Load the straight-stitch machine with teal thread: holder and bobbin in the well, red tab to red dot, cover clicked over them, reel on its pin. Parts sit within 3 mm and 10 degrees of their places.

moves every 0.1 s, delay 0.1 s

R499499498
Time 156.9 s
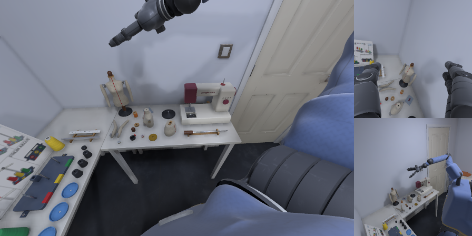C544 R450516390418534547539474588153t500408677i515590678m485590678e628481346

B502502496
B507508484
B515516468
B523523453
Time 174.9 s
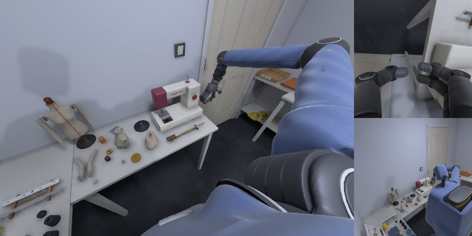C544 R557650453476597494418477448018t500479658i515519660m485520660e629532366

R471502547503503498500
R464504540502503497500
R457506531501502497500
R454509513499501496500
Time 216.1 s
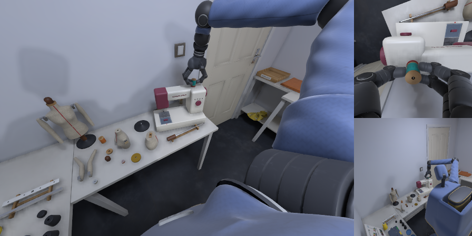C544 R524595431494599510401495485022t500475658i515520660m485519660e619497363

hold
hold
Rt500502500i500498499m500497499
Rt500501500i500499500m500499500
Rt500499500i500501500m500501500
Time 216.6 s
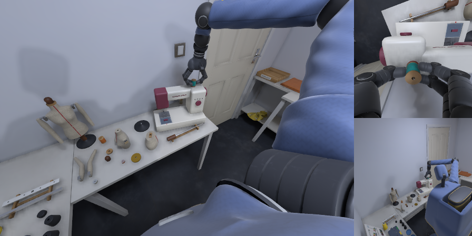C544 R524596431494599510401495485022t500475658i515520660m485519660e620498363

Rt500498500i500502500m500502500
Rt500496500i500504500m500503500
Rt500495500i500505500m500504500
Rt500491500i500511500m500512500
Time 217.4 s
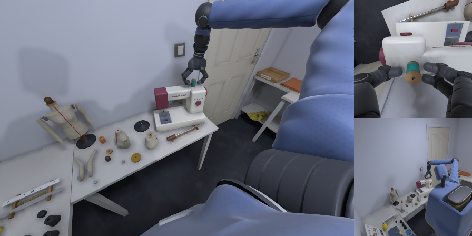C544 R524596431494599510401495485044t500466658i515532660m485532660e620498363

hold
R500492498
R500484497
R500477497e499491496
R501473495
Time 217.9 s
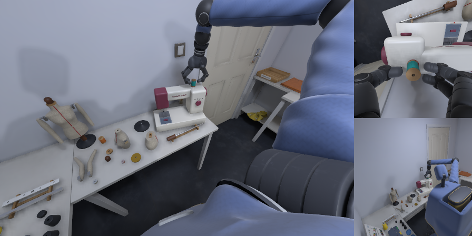C544 R524592430494599510401495485044t500466658i515532660m485532660e620497362

R504471490
R508470485e509492489
R511471481e509484484
R511471480e510483482
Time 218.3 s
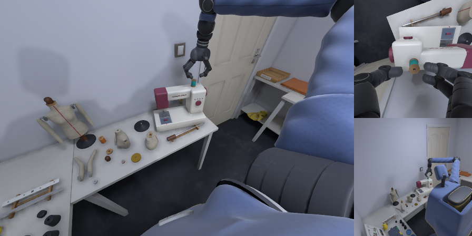C544 R527580426493599511401495485044t500466658i515532660m485532660e622493358

R509477483e508490487
R506484488
R503491494
hold
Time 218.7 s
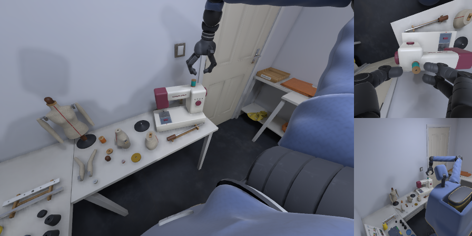C544 R530572421493599511401495485044t500466658i515532660m485532660e626487352

hold
hold
hold
hold
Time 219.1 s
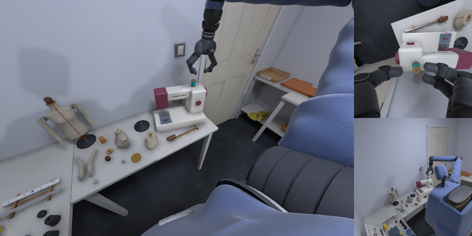C544 R530572421494599510401495485044t500466658i515532660m485532660e626487352

hold
R499499498
hold
hold
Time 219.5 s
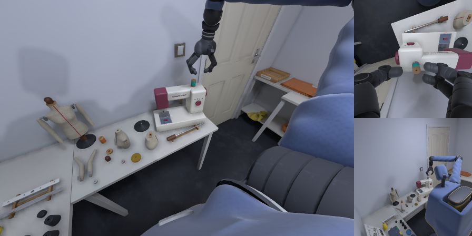C544 R530572421494599510401495485044t500466658i515532660m485532660e626487352

R500498498
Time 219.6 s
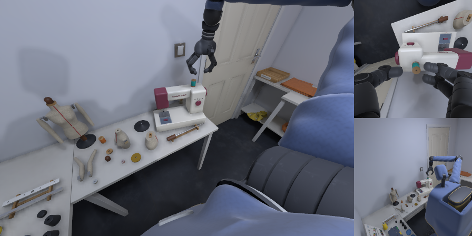C544 R530572421494599510401495485044t500466658i515532660m485532660e626487352

hold
hold
hold
hold
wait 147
done
